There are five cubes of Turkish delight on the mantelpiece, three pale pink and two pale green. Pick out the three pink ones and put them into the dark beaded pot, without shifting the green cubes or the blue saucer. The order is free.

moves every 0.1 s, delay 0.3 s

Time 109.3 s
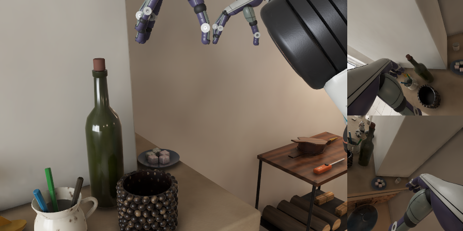C519 R545524496500600500402500518093t515490622i521603619m504605623r487605619l472601598e631529495 L502513409500600500598500483093t515510622i521397619m504395623r487394619l472398598e539502331

hold
Rm500499500
Ri498500500m500485501r500493502l500498501
Ri496500500m500461494r500464501l501481507
Ri495500500m501442477r501442485l504457503
Rm502449466r503439464l509440482
Rm502470470r504461462l509452467
Rm501489484r503484472l507474470
Rm501497493l503492484
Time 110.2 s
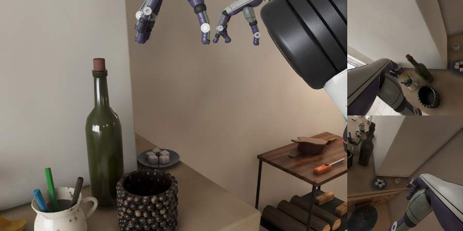C519 R545524496500600500402500518074t515490622i517603619m505556611r487558615l474571605e631529495 L502513409500600500598500483093t515510622i521397619m504395623r487394619l472398598e539502331

Rm500499498l502498495
R498503499500499500500t500504500i499497501r500499497l501500498 L500498498
R494509497500497500500t500508500i499494502 L500496494
R487518494500493500500t500510500i499491503 L498492489
R480526490500490500500t500511500i500490503r500500499 L497488484
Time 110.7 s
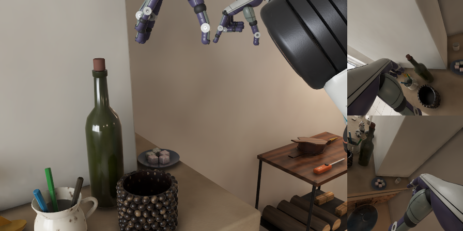C519 R545524496500600500402500518065t515490622i516603619m506536587r491532580l482532572e631529495 L502513409500600500598500483093t515510622i521397619m504395623r487394619l472398598e539502331

R474533488500488500500t500511500i500490502 L496484479
R471538487500487500500t500511500i500489502 L496481475
R470540487500486500500t500510500i500489501 L496480473
R470540487499485501500t500507500i500490501 L495479472
R470540486499485501500t500506500i500490500 L495480473
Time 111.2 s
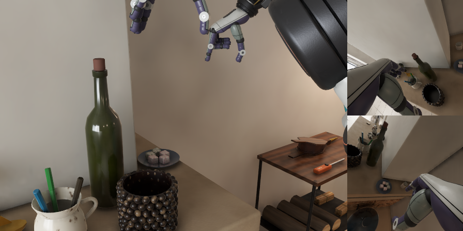C519 R535537491500600501400500501042t515506622i515590622m506536587r491531578l482533571e627533499 L501507401500600500598500483093t515510622i521397619m504395623r487394619l472398598e540502327

R470541486500485501500t500504500i500490500 L496481475
R469540487500485501500t500505500i500493500 L497484478
R469540487500486501500t500506500 L497487482
R469541487500486501500t500498500i500497500 L498491488
R469540487499485501500t501509498i501487498m500499497r500499497l501499498 L499495494
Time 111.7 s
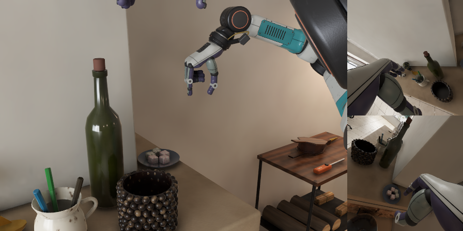C519 R518560484500600500404501473023t515516622i515573623m506536587r491531578l482533571e618537502 L498496386500600500598500483093t515510622i521397619m504395623r487394619l472398598e542500321

R471538488499486501500t500500499i500501500m500500499r500500499l501500500 L500497498
R474535489500488501500t500504500m500501500
R479528491500490501500m500501501
R485518493500493501500m500500501l500500501
R492509496500496501500
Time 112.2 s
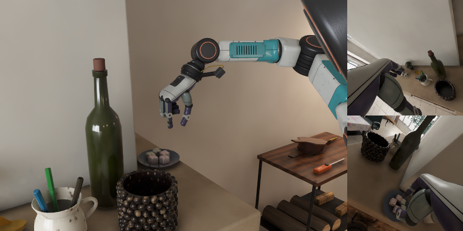C519 R501582477501600500415501448014t515522621i516567623m506536586r492531577l482532570e603536501 L497493382500600500598500483093t515510622i521397619m504395623r487394619l472398598e543499319

hold
R500500500
hold
hold
R500503499
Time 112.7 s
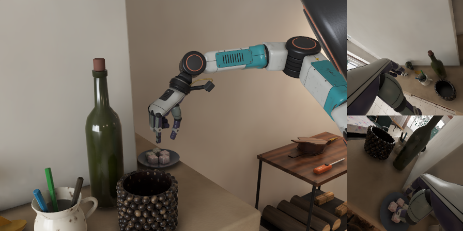C519 R496589474500600500420500440016t515523622i515572623m506536587r492531578l481532571e594536500 L497493382500600500598500483093t515510622i521397619m504395623r487394619l472398598e543499319

R500509499
R500518499
R499524499
R500524499
R501521500
R501515500
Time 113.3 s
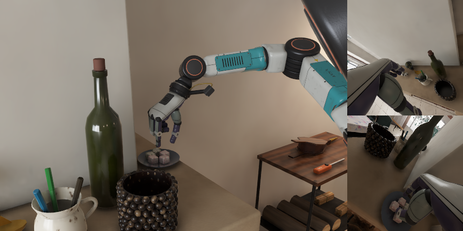C519 R495595474500600500420500440016t515523622i515572623m506536587r492531578l481532571e593539500 L498493382500600500598500483093t515510622i521397619m504395623r487394619l472398598e543499319

R500509500t500501500i500498500
R500505499t500504500i500494500
R500503499t500505500i500493499
Rt499505500i500493499
Rt499504500
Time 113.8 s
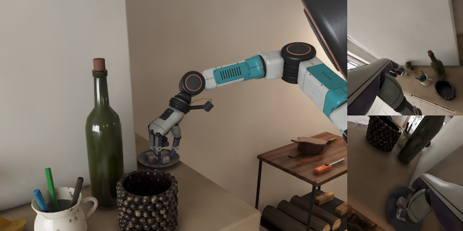C519 R495604474500600500420500440015t515524622i515571623m506536587r492531578l481532571e592541501 L498493382500600500598500483093t515510622i521397619m504395623r487394619l472398598e543499319

Rt500500499i500504501
Rt501504499i500499500m500500499l501500499
Rt501508498i501493499m500498496r500499496l501500497
Rt501512497i501488498l502499496
Rm500498496r500499496l502499496
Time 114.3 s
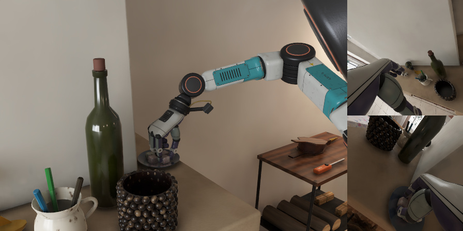C519 R495605474500600500420500440008t515528622i515566623m506536587r492531578l481532571e592541501 L498493382500600500598500483093t515510622i521397619m504395623r487394619l472398598e543499319

R501499500t501514496i502489497m501498496r500499496l502500496
Ri502489498m501498496r500499496l502500496
Rm500499496r500499496l501499496
Rt501512496m500499496r500499496l501499496
Rm500499496r500499496l500499496
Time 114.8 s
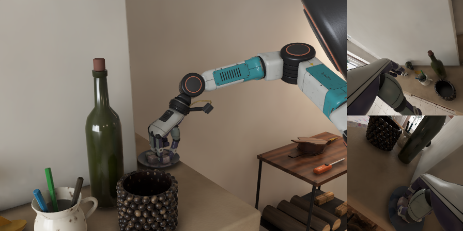C519 R495604474500600500420500440003t515530622i516565623m507533581r492530573l483531565e592541501 L497493382500600500598500483093t515510622i521397619m504395623r487394619l472398598e543499319

R500498499m500499496r500499496
R501493499m500499496r500499496l500501498
R501487500
R501479499t502513496m500500497r500500497l500501499
R502471494
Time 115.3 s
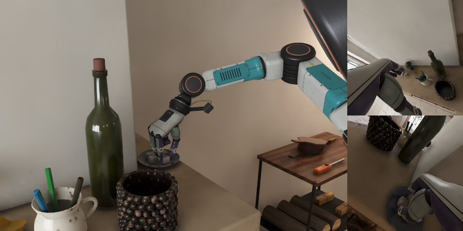C519 R495604474500600500420500440003t515530622i516564623m507532576r492529568l483530559e592541501 L497493382500600500598500483093t515510622i521397619m504395623r487394619l472398598e543499319

R503468483501499500500
R504468471502498500500m500501498r500501498l501500500
R503471461502498500500
R502475455501498500500
R500479452501498500500
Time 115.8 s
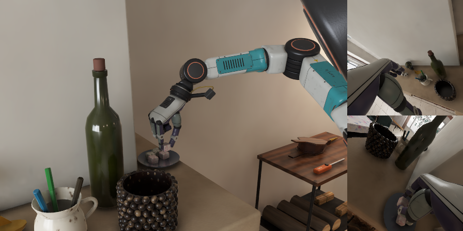C519 R496592471500600500420500440003t515530622i516564623m507532572r492528565l483531557e594537500 L498493382500600500598500483093t515510622i521397619m504395623r487394619l472398598e543499319

R499483451501498501500
R499486450501498501500e486473478
R498488450501498500500
R497490450502498500500e480481478
R495493449502498501500e477492483
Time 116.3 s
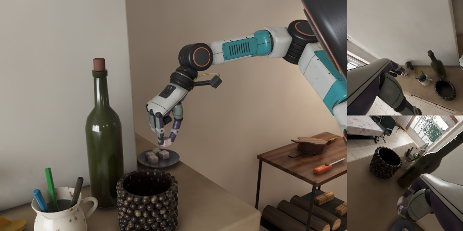C519 R497579447499600504422501437003t515530622i516564623m507533570r492529564l483531557e590524492 L497493382500600500598500483093t515510622i521397619m504395623r487394619l472398598e543499319

R493496450501498501500e472498484 L500500500
R492499452501498501500e470502485
R491502456501498501500e469505485
R491504462500498501500e471507486
R491506474e477509490
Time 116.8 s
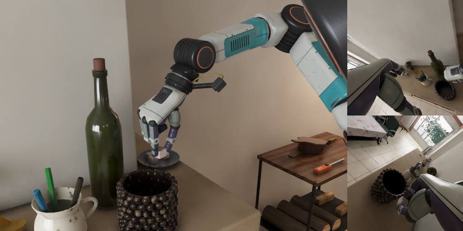C519 R495575419498600507425503434003t515530622i516564623m507533570r492529564l483531557e578515480 L497493382500600500598500483093t515510622i521397619m504395623r487394619l472398598e543499319

R493506485500499500500e484510495
R497503494e492506499
Re498502501
hold
R501500500
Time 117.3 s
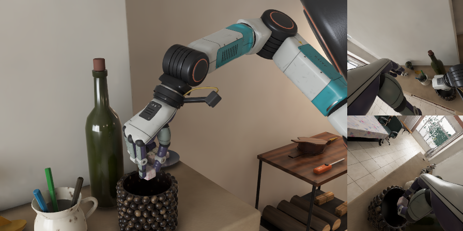C519 R490577401497600509427504432003t515530622i516564623m507533570r492529564l483531557e564519473 L497493382500600500598500483093t515510622i521397619m504395623r487394619l472398598e543499319

R500502500
R501508500
R502516500
R502526500500500501500
R502532500
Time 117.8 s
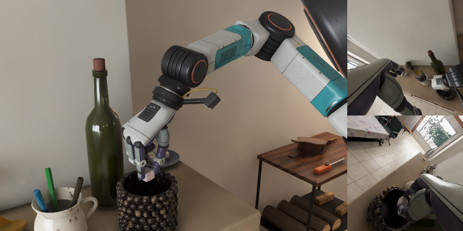C519 R489578401497600509427504432003t515530622i516564623m507533570r492529564l483531557e563519474 L497493382500600500598500483093t515510622i521397619m504395623r487394619l472398598e543499319

R501527500
R501518499t501510497i500493498
R501509499t500503499i500498499
R501503500t500499500i500501500r500500501
Rr500500501
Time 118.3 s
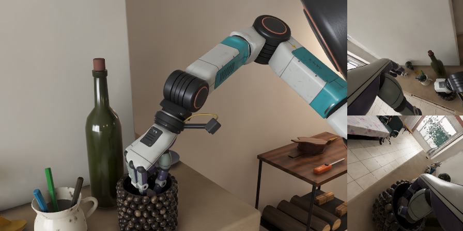C519 R490592401497600509427503432003t515530622i516564623m507533570r492529564l483531557e561522473 L497493382500600500598500483093t515510622i521397619m504395623r487394619l472398598e543499319

R500500500t500499500i500501500r500500499
Ri500501500r500500499
Rt500497500i500503501
Rt500495500i500506500m500500503r500500503l500499504
R501495500t500497500i500503500r499501506l499500506
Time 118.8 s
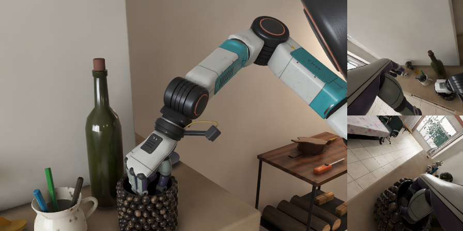C519 R490594401496600509427503432006t515528622i516566623m507533570r493529565l483531557e560522473 L497493382500600500598500483093t515510622i521397619m504395623r487394619l472398598e543499319

R501489500t500499500i499501500m500500508r499501506l499500505
R502479502t500501500m500503511r499501506l499501508
R504470507501500500500r499501506l500501505
R507469518t500501500m499502506l500501505
R510476534502500500500m499502505r500501503
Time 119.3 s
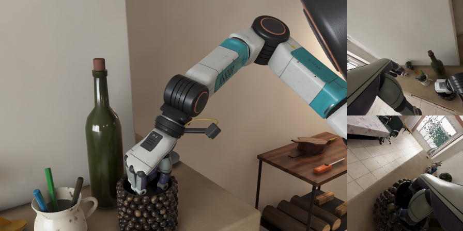C519 R490592401496600509427503432012t515524622i516570623m507533574r492529570l482531562e561521474 L497493382500600500598500483093t515510622i521397619m504395623r487394619l472398598e543499319

R510485546r500501502l500501502
R509494550502500499500l500501502e525517528
R507500550503501499500l500501503e523519526
R506504550
R505506550502500500500
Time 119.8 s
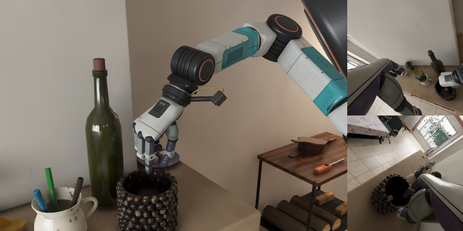C519 R494579414496599511427504432012t515525622i515569623m506536586r491531577l482532568e572522483 L498493382500600500598500483093t515510622i521397619m504395623r487394619l472398598e543499319

R504507551503500500500
R503508550503500500500
R501510550503500499500
R500511549503500499500
R499511549
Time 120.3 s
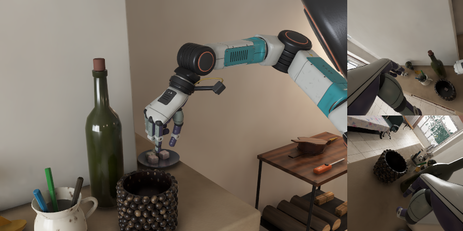C519 R497581443496599515426507433013t515525622i515569623m506537586r491532578l482532570e585533495 L498493382500600500598500483093t515510622i521397619m504395623r487394619l472398598e543499319

R499511547502501500500
R497510543503501500500
R497508534
R497506523
R498503513501500500500
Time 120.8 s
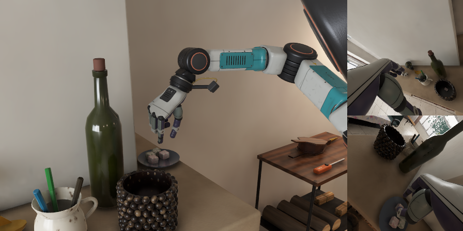C519 R496587472497598519426511434013t515525622i515569623m506537586r491532578l482532570e592542501 L497493382500600500598500483093t515510622i521397619m504395623r487394619l472398598e543499319

hold
hold
R500499500
R500499500
R500503499e500504501
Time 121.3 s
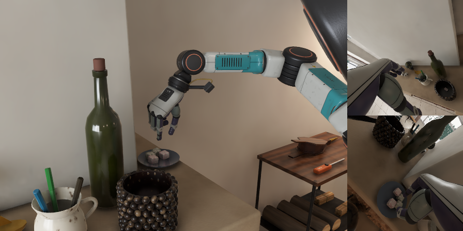C519 R495590482498598521426512434013t515525622i515569623m506537586r491532578l482532570e592544502 L497493382500600500598500483093t515510622i521397619m504395623r487394619l472398598e543499319

R500509499e500507502
R500517500
R500522500
R501524500
R501520500
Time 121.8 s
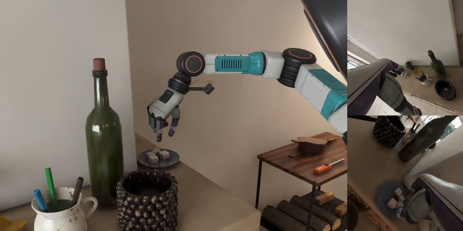C519 R495592481498598521426512434013t515525622i515569623m506537586r491532578l482532570e592545502 L497493382500600500598500483093t515510622i521397619m504395623r487394619l472398598e543499319

R501515500
R500510499
R500506499t500504500i501494499
Rt500505500i501493499
R501501500t500505500
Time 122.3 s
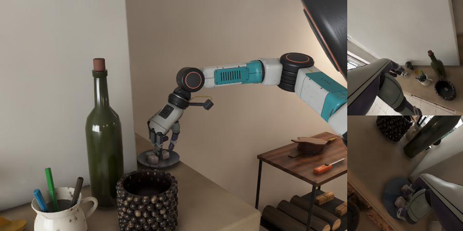C519 R495603482498598521426512434013t515525622i515569623m506537586r491532578l482532570e592548503 L497493382500600500598500483093t515510622i521397619m504395623r487394619l472398598e543499319

Rt500501499i500503500
R500500500t500505498i500498500m500499499r500499498l501500499
Rt501509497i501493499m501498496r500499496l501499496
Rt501510497i501489498l502499496
R501496500m500498496r500499496l502499496
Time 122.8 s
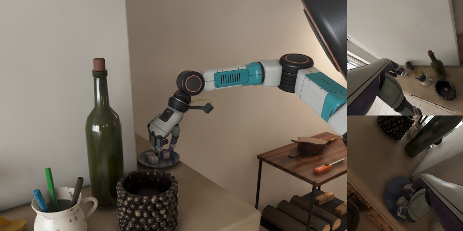C519 R495605481497598521426512434008t515528622i516566622m506537587r491532578l482532570e592549503 L497493382500600500598500483093t515510622i521397619m504395623r487394619l472398598e543499319

R501490500t501510498i501489498m500498496r500499496l501500496
R501482498t501510497m500498496r500499496l501499496
R503474495m500499496r500499496l501499496
R504470485499500500500t501511497m500499496r500499496l501500496
R505469471m500499496r500499496l500500497
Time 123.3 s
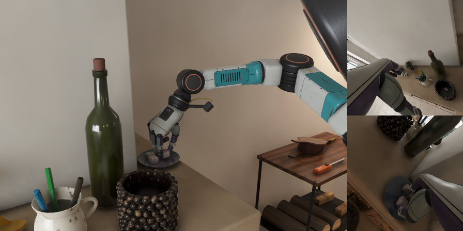C519 R495603482497598521426512434004t515530621i515565623m506534581r491530574l483531564e592548503 L497493382500600500598500483093t515510622i521397619m504395623r487394619l472398598e543499319

R504471460498500500500i501491498m500499496r500499496l500500498
R502475453m500499496r500500496l500500498
R501479450498499500500m500500496r500500496e488484491
R500481450497499500500e486485490
R499484450497500500500m500500497r500500496
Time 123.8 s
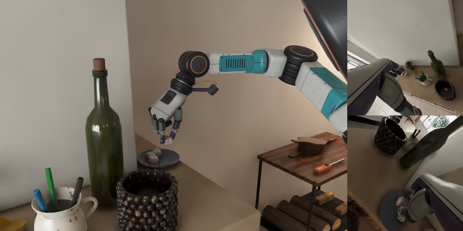C519 R497588470497598519426511434003t515529622i516564622m507532575r492529569l483530559e592542501 L498493382500600500598500483093t515510622i521397619m504395623r487394619l472398598e543499319

R498486449497500500500
R497489447
R495491447498500500500
R494494447497500501500
R493497448497500501500e475485477
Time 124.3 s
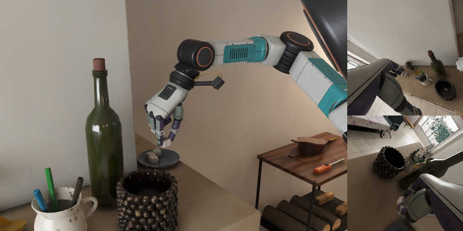C519 R497578442497599515426508433003t515530622i515565623m507532571r492528565l483531556e584531495 L497493382500600500598500483093t515510622i521397619m504395623r487394619l472398598e543499319

R492500450497499500500
R490503454
R491504463498500500500
R494504474
R497503486
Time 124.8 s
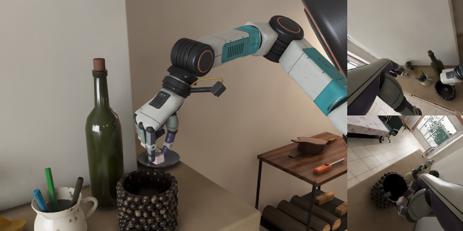C519 R493576413497599511427505432003t515530622i515565623m507532570r492528565l483531556e571521481 L498493382500600500598500483093t515510622i521397619m504395623r487394619l472398598e543499319

R499501496499500501500
hold
R501499500
hold
R501503500
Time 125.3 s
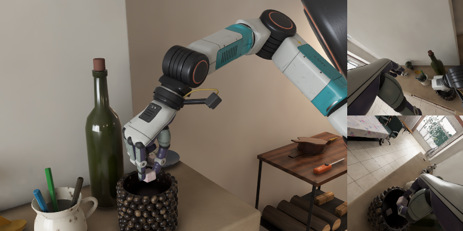C519 R490578401497600509427504432003t515530622i515565623m507532570r492528565l483531556e564518473 L497493382500600500598500483093t515510622i521397619m504395623r487394619l472398598e543499319

R500511500
R500521500
R501531500e491515505
R501531500e490519507
R500523501e493513504
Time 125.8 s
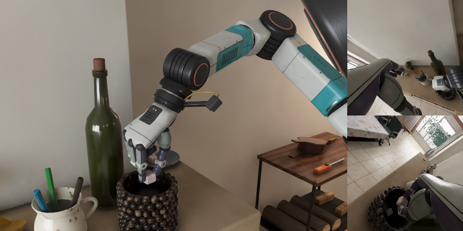C519 R490581401497600509427503432003t515530622i515565623m507532570r492528565l483531556e563519473 L498493382500600500598500483093t515510622i521397619m504395623r487394619l472398598e543499319

R500513500t501505499i501495499r500500499
R501506499t499500500i500499500r500500501l501500500
R501502499t500499500i500501500r499500500l500500499
Rr500500499l499500500
Rt501499500i500501500r500500499l500500501
